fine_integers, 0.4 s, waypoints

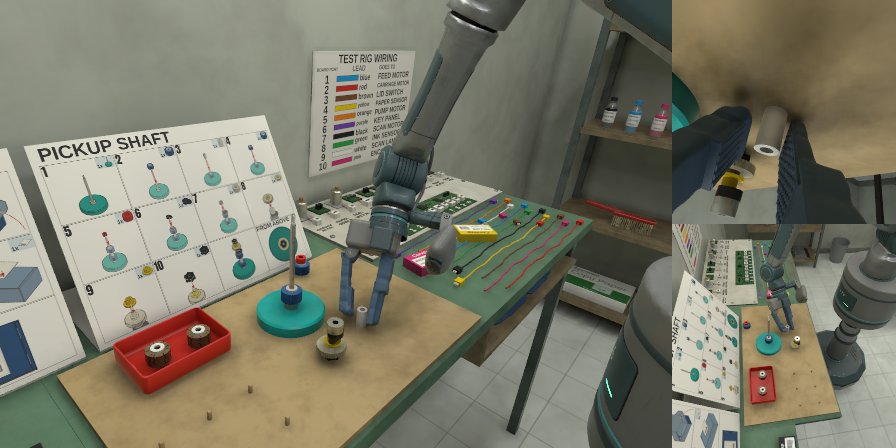R 507 90 830, -14 63 -77, -97 -23 0, 24. Base. Camera 283 630 1248, 43 -80 -41, -87 -50 6
50701,8970,82980,-20429,16233,7391,2423,0,0,0

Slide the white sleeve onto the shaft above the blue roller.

51033,9069,82933,-20445,16202,7333,2423,49,37,0
